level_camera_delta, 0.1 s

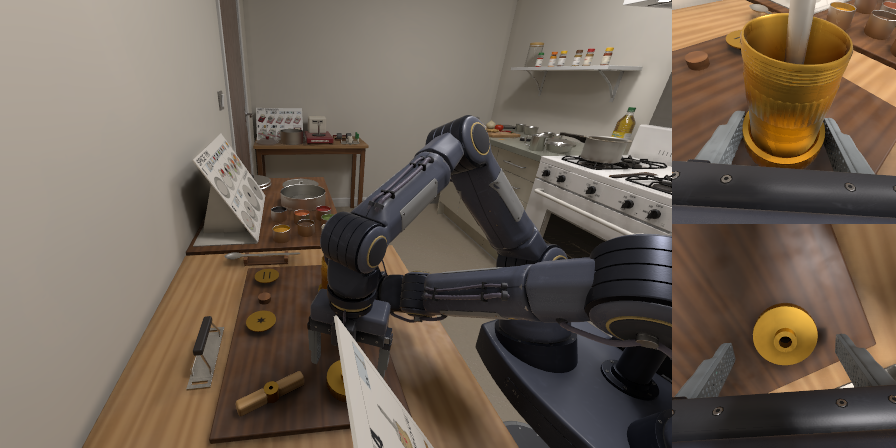R 30 423 367, 0 100 0, 95 0 -30, 98. L 10 455 598, -69 43 59, 65 0 76, 73. Base. Camera 1323, 1 43 90, 100 -2 0

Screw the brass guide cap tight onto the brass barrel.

R501513500500500500495 L500500500500500500490 B500500500
